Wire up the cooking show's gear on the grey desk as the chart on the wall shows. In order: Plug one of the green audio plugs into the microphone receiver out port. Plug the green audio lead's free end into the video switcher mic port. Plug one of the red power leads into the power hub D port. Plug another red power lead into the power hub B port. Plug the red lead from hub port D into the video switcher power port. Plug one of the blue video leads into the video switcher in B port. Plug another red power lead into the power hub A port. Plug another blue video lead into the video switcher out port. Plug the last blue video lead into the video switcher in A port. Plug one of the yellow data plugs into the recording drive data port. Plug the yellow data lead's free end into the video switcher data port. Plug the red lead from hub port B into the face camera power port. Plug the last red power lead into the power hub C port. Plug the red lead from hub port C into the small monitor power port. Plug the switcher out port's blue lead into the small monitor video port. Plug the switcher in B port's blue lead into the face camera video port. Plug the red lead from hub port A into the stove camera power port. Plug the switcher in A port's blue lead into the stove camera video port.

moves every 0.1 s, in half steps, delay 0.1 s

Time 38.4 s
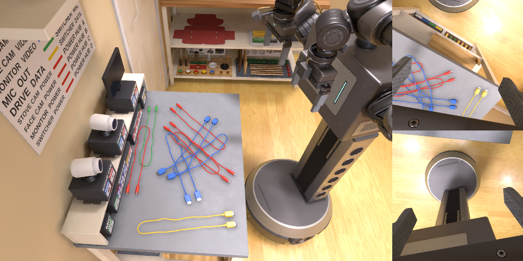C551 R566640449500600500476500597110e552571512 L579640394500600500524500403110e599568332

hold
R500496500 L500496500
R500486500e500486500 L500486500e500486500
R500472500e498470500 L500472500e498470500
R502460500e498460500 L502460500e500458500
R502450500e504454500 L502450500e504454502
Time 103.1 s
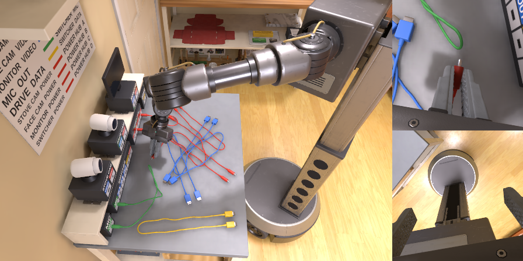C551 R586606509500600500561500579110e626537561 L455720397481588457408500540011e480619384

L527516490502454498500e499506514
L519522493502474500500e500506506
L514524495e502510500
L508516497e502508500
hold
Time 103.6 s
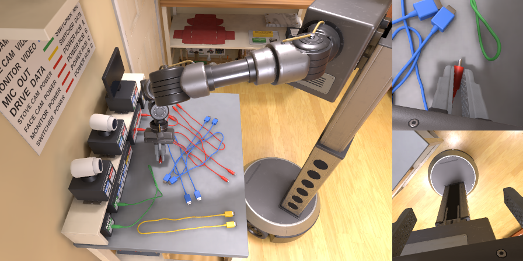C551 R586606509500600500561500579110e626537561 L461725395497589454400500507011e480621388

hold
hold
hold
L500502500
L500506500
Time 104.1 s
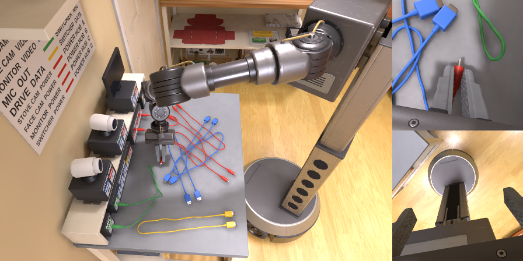C551 R586606509500600500561500579110e626537561 L461726395497589454400500507011e480622388

L500510500
L500510498
L502510500
L500508500
L500506500
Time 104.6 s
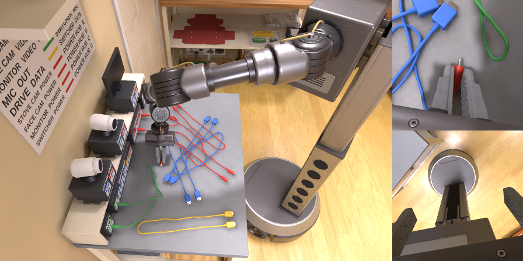C551 R586606509500600500561500579110e626537561 L461728395497589454400500507011e480623389

L500506500
hold
L500500500
hold
L500500500
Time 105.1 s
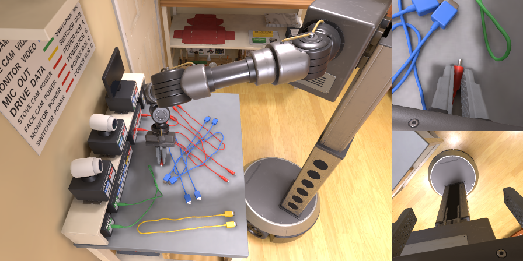C551 R587606509500600500561500579110e626537561 L461729395496589454400500507011e480624389

hold
hold
hold
L500500500500500500511
hold
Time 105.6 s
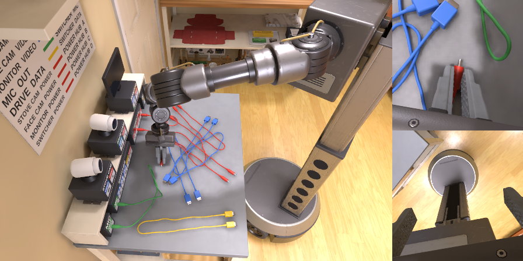C551 R586606509500600500561500579110e626537561 L461729395497589454400500507011e480624389

hold
hold
L500498502
L500492504
L501484508
L501476512
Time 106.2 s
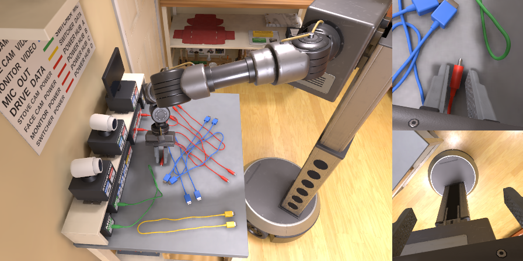C551 R586606509500600500561500579110e626537561 L461729395497589454400500507022e480623389

L503472514
L503470516
L501474514
L501482510
L500490504
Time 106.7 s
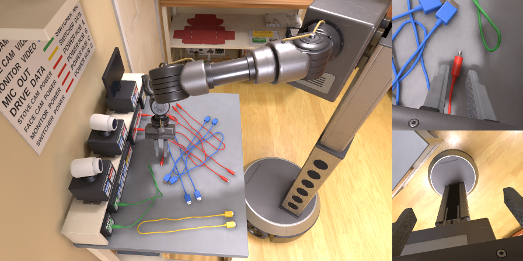C551 R586606509500600500561500579110e626537561 L461722399496589454400500507022e480619389

hold
hold
hold
L502498506492502501500e496496532
L503496510482502501500e495494567
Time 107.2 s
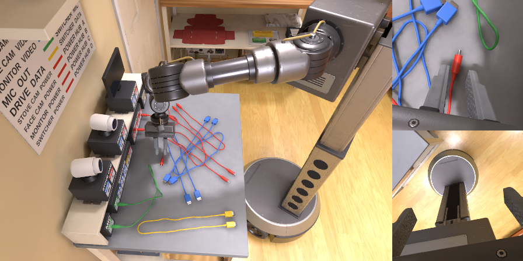C551 R586606509500600500561500579110e626537561 L461720399497589454400500507022e479619390

L501496516474502502500
L501502514470504502500e505524596
L501510510476504502500e508526582
L500514502486502501500e508518552
L502510498
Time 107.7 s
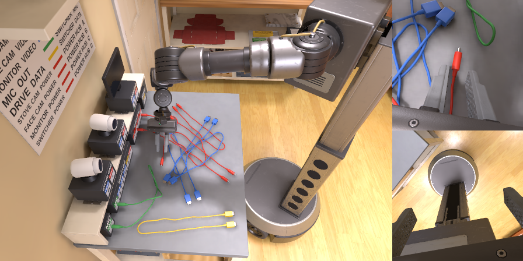C551 R586606510500600500561500579110e626537561 L462721403494576436401500510022e480622410

hold
hold
hold
L499512488
L498524476
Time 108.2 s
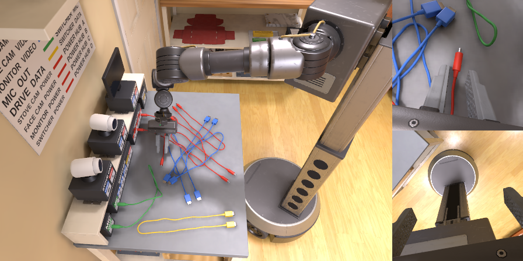C551 R586606509500600500561500579110e626537561 L462722402493576435401500510022e480623413

L498526476
L499520480
L499516486
L499512490
L499508492
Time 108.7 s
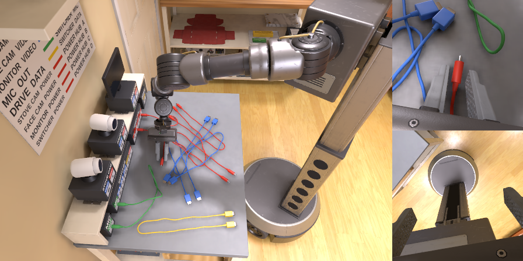C551 R586606509500600500561500579110e626537561 L461728397494576435401500510022e481627411

L500506494
L500504496
hold
L500502500
L500500500500500500478
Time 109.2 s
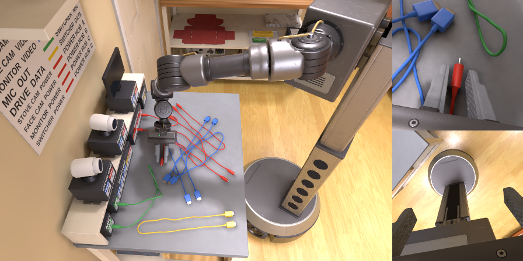C551 R586606509500600500561500579110e626537561 L461730395494576435401500510022e481628410

hold
hold
hold
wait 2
L498484502
L496466504500502500500
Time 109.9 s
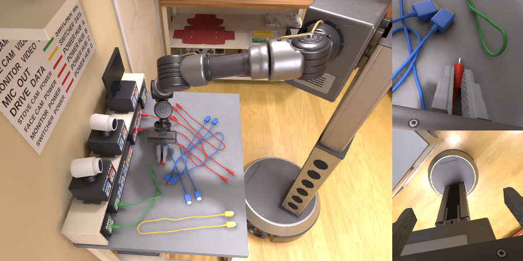C551 R586606509500600500561500579110e626537561 L461730395494576435401500510011e481628410

L492462505498518500500
L486466505498538500500
L479472508498552500500
L475480512500560500500
L473488512500564500500
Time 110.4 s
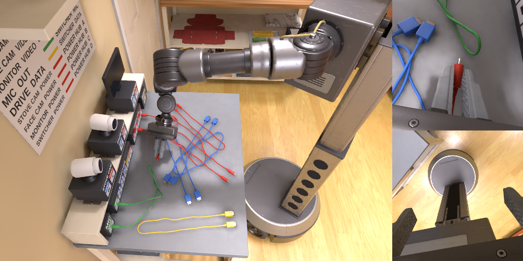C551 R586606509500600500561500579110e626537561 L458721397477575438406500535011e479620406

L473492510500564502500e497484456
L473498510500564502500e501502432
L473500510500564502500e507514403
L473504508500564500500e516514387
L474508506500560500500e523510374
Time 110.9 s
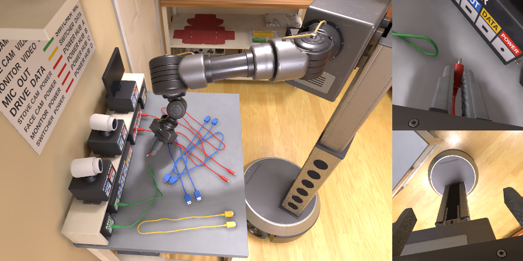C551 R586606510500600500561500579110e626537561 L450719400446575462443500582011e479618391

L474508506500558502500e529500375
L472508506502558502500e532484395
L473508508502552502500e528482416
L473510508502548502500e531500428
L472514506502536502500e524514450
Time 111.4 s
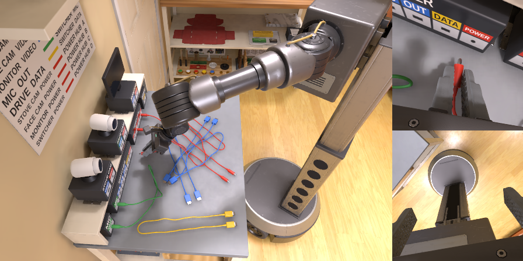C551 R586606509500600500561500579110e626537561 L443722402433574494492501600011e486617364

L470514504e514520475
L478512504e506518494
L490506501
hold
hold
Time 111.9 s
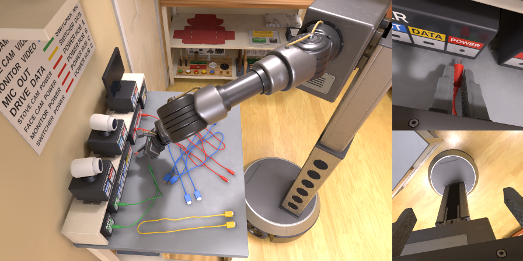C551 R586606509500600500561500579110e626537561 L437725403432574505507500600011e489621358

hold
hold
L492500501
L486500503500502500500e502504498
L486500503e504506496
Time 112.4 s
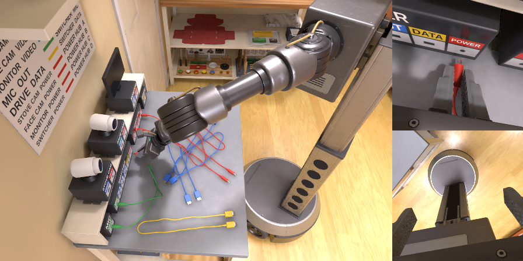C551 R586606509500600500561500579110e626537561 L437725403432574505507500600011e489621358

L488500501e504506496
L486498501e502506498
L486498501e502506498
L480498501e502506498
L478500502e500506502
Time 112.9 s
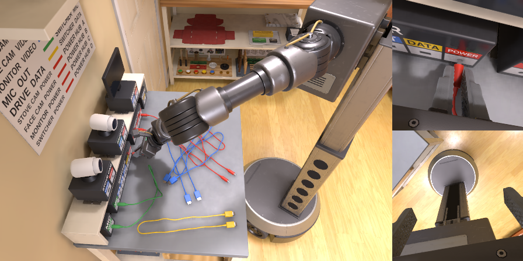C551 R587606509500600500561500579110e626537561 L434725403433574505508500600011e490623357

L474500502e498502504
L470500502e497504508
L470500502
L480500501
L488500501
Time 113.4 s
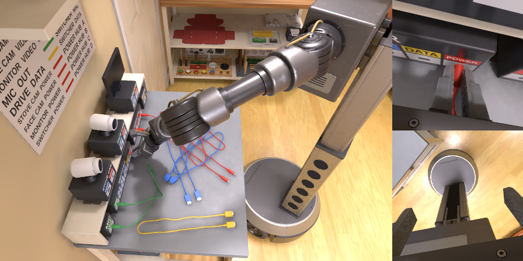C551 R587606509499600500561500579110e626537561 L432725403434575505509500600011e490623358

L496500500
L500500500
L502500500
hold
hold
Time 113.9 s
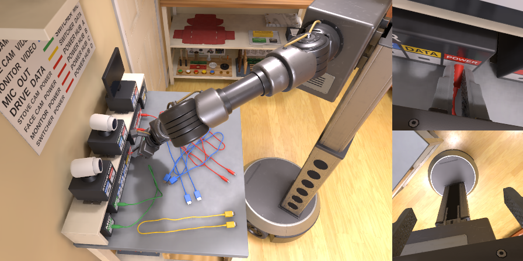C551 R586606509500600500561500579110e626537561 L432725403433574505508500600011e490623357

hold
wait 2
L502498500500500500510
L502498500500500500508
hold
hold
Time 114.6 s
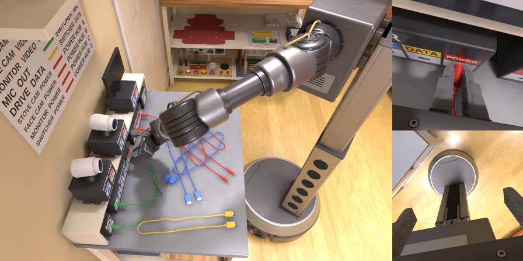C551 R586606509500600500561500579110e626537561 L432725403432574505508500600011e490623357

L504498500
L514488499
L528474496500498498500
L541466491501486488500
L551466486500472476500
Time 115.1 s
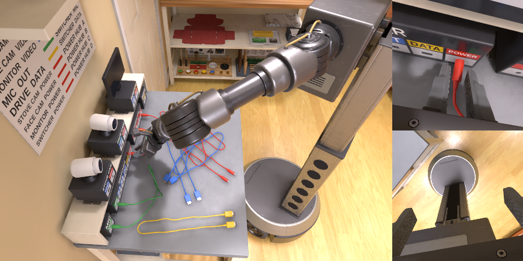C551 R586606509500600500561500579110e626537561 L435722403433574505507500600019e491622354

L555468480502460468500
L556472476503448466500
L556480472504440472500e480482530
L556486470504438480500e484488529
L558492466501434490500e484498531
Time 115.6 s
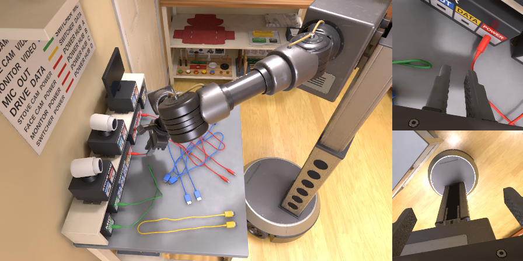C551 R586606509500600500561500579110e626537561 L450714397456589487469499595019e489616356

L559500463496434502500e481506544
L559510463487436511500e469504571
L553516464479440518500e462504603
L542524467475450518500e465510615
L532530472477460514500e476520608
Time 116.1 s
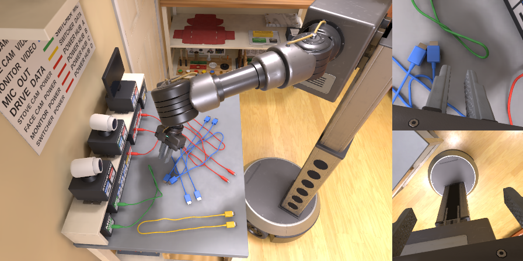C551 R587606509500600500561500579110e626537561 L466715387468586460422500562019e483616371

L518530479483474509500e486518577
L509524485490486505500e496520550
L503514492e500512522
L502506498
hold
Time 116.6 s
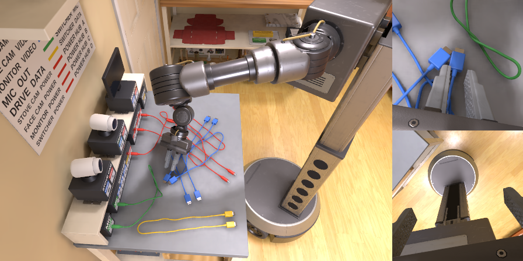C551 R586606509500600500561500579110e626537561 L470722382472577443410500544019e480621388

hold
hold
hold
L500506496504502498507
L500512494506504498500
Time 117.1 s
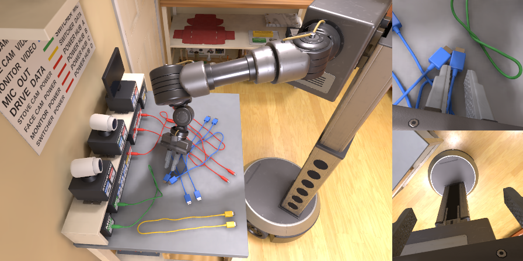C551 R586606509500600500561500579110e626537561 L470722383472577443410500544019e480621388

L500518494508506497500
L500522496508506497500
L500520496
L498516496
L496512494
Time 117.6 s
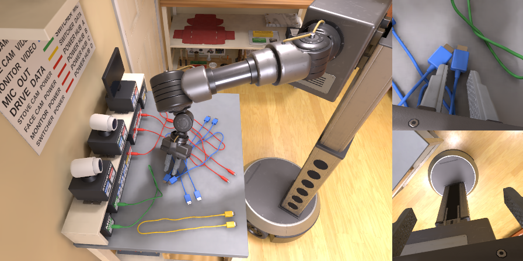C551 R586606509500600500561500579110e626537561 L470727381472581448412500548026e481622383

L495508492500500498500
L493506488
L493506484
L493504486e506508475
L495502490e506508475
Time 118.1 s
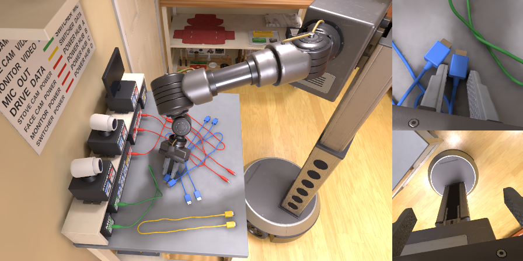C551 R586606509500600500561500579110e626537561 L468729379472581448412501548026e481623381

L497502492
L498500494
hold
hold
hold
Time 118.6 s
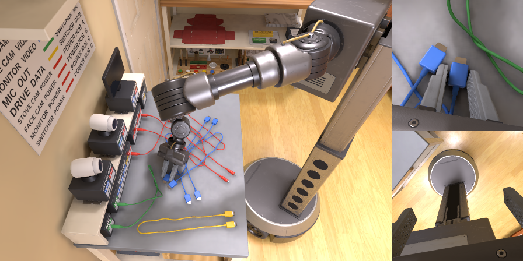C551 R586606509500600500561500579110e626537561 L467730377472581448412500548026e482624378

hold
L500500502500500500474
hold
hold
hold
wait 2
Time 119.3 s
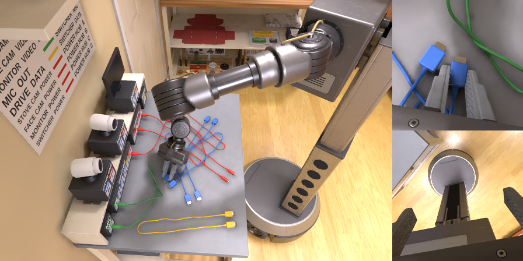C551 R586606509500600500561500579110e626537561 L467730377472581448412500548020e482624378

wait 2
L498484498
L496466498500502500500
L490456495500516502500
L479454492498530502500
L467462486496544502500
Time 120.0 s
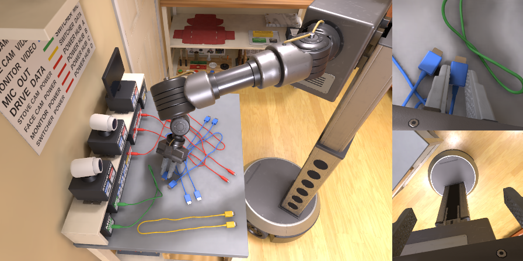C551 R586606509500600500561500579110e626537561 L466724377469581450415500552020e483620374

L457472485494554504500e528486422
L453486485496556504500e546500396
L453494485498556506500
L455500485498554506500
L457504487498552506500
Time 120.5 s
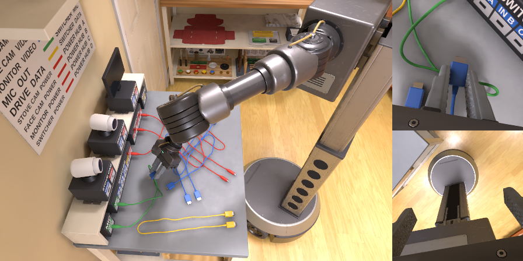C551 R586606509500600500561500579110e626537561 L455718373447578467448501585020e492616352

L455510491500552506500
L451516492501556508500e550504442
L447518494501554508500e535512463
L449518494503544508500e517516485
L458520497502530506500e498516504
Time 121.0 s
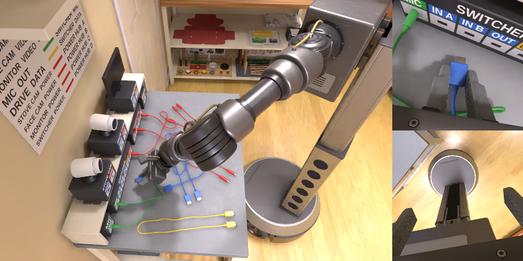C551 R587606509500600500561500579110e626537561 L442721370434575495494501600020e504617336

L466518501500516502500e491518513
L478514504e493516511
L492508501500500500500
hold
hold
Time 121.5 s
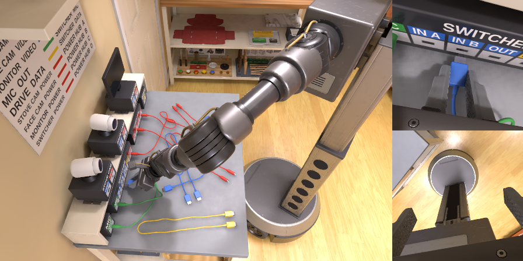C551 R586606509500600500561500579110e626537561 L435725370432573505508500600020e503620337

hold
L494500502
L488500503500502500500
L486498503
L488498501
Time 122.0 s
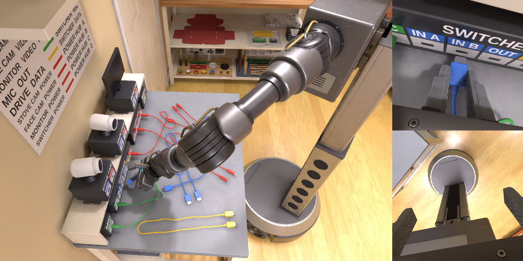C551 R586606509500600500561500579110e626537561 L434725370432573505508500600020e503621338

L490500501
L492500501
L492500501
hold
L494500500500500502500
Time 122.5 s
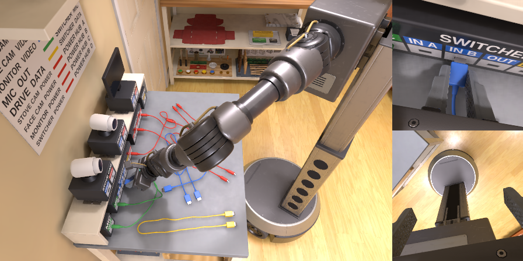C551 R587606509500600500561500579110e626537561 L431725370432574506509500600020e502621339

hold
hold
L492500501
L486500501
L480498501
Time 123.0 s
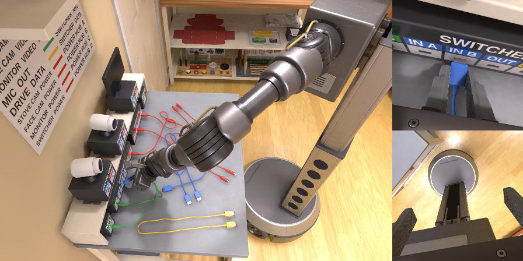C551 R587606509500600500561500579110e626537561 L431725370432573506509500600020e502621339

L476498502
L470500502
L468500502
hold
hold
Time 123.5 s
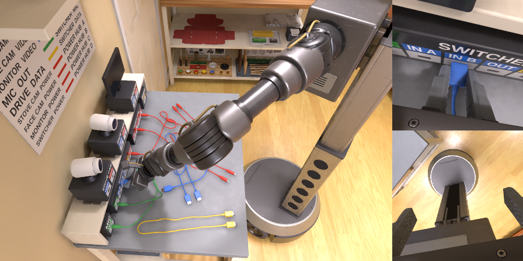C551 R588606509499600500561501579110e626537561 L430725370434575506509500600020e501621340

L484500501
L494500500
L500500500
L502500500
hold
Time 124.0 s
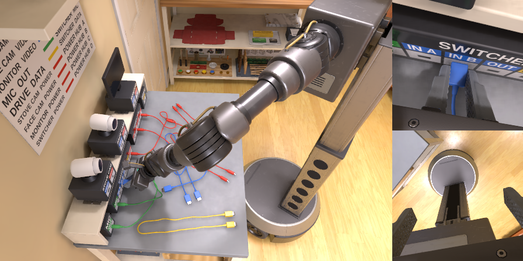C551 R586606509500600500561500579110e626537561 L430725370432573505508500600020e502621339

hold
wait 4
L502498502
hold
hold
L504498500
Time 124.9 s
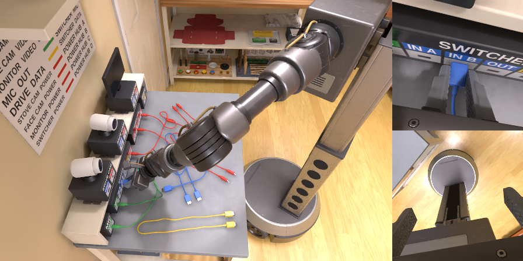C551 R586606509500600500561500579110e626537561 L430725370432573505508500600020e502621339

hold
L504498500500500500510
L504498500500500500509
hold
hold
L502498500
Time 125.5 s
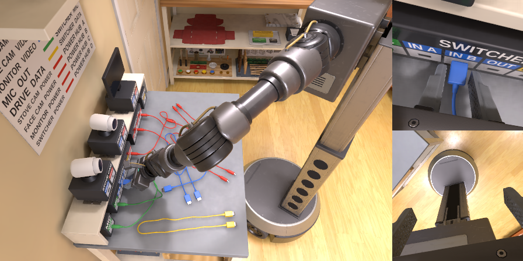C551 R587606509500600500561500579110e626537561 L430725370432573506508500600029e502621339

L514490501
L530478502500498498491
L548470502500484494500
L567472505501470488500
L575474510503456484500
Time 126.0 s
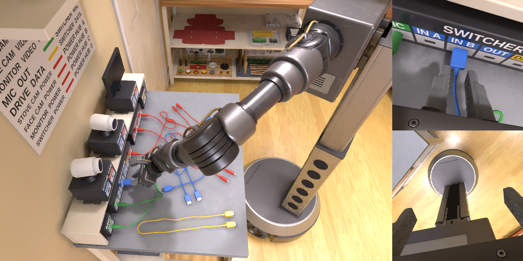C551 R586606509500600500561500579110e626537561 L438720371434575500500500600020e505618335

L577478512502448480500
L573482515504442480500
L569488513505438482500
L567490511505438484500
L567490509507436485500e454502560
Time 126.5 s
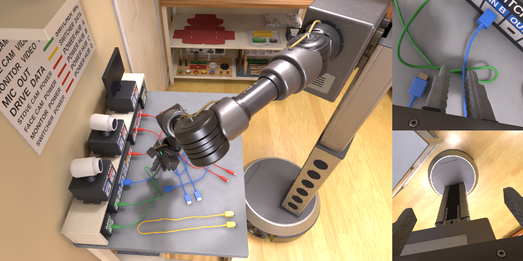C551 R586606509500600500561500579110e626537561 L457716374451585478457498590020e500617340

L569492509507434487500e458496559
L567492511505434492500e462494557
L567496511504434494500e464486557
L565498511502434496500e464474557
L565498511500434496500e470478554
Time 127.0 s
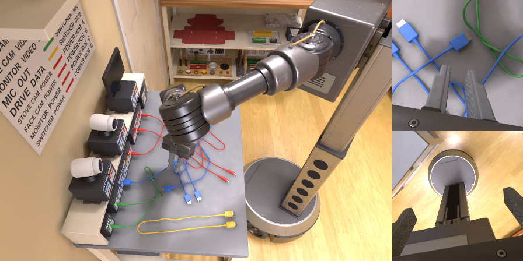C551 R586606509500600500561500579110e626537561 L477714377480591463411499545020e491616354

L565498513498434498500e476488552
L567500511494434498500e479494546
L567502511492434499500e483500541
L569504513490434499500
L569504513488434497500
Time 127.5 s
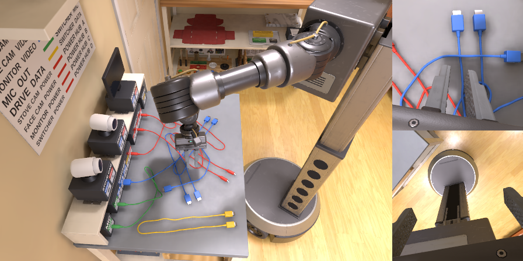C551 R586606509500600500561500579110e626537561 L494714380506589455401500486020e485613366

L571506515485436493500
L573508515485438491500
L575512514485438489500
L575516514487440487500
L569520511489450487500
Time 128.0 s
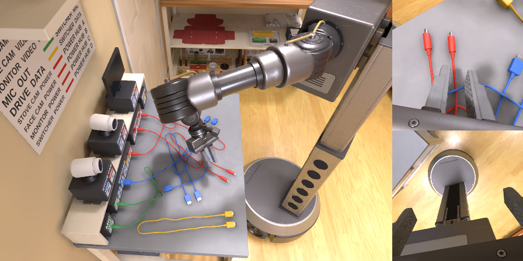C551 R586606509500600500561500579110e626537561 L514716384538581456425500434020e483618371

L559524508491460489500e506522494
L540524505495474492500
L524520502498486496500
L510512501
L502504502500498500500
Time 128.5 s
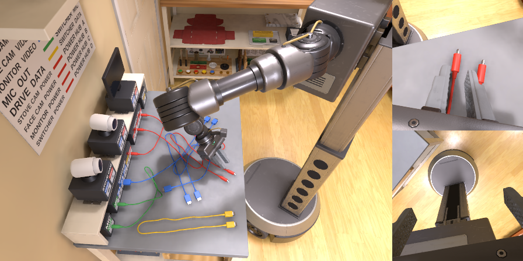C551 R586606509500600500561500579110e626537561 L526722385555575464445500416020e485624370

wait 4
L500500500
hold
hold
L508514493500498500500
L517526489500496500500
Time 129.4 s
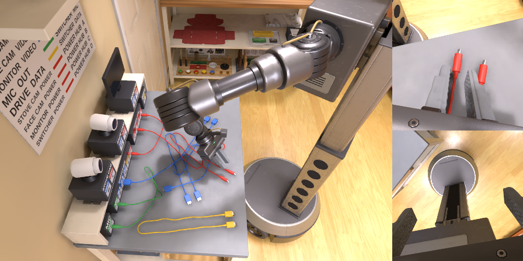C551 R586606509500600500561500579110e626537561 L525722386555576464446500416020e485625370

L517526489
L513520491
L512514493
L512512493
L508510495
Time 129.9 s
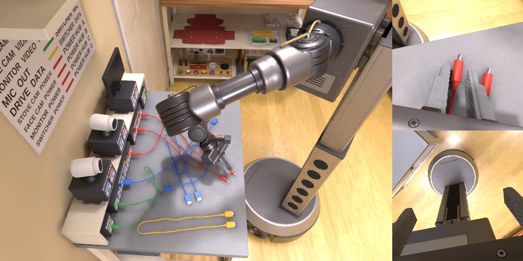C551 R586606509500600500561500579110e626537561 L529728383556575465447500415020e486628369

L506506498
hold
L502502498
L502502500500498500480
L500500500
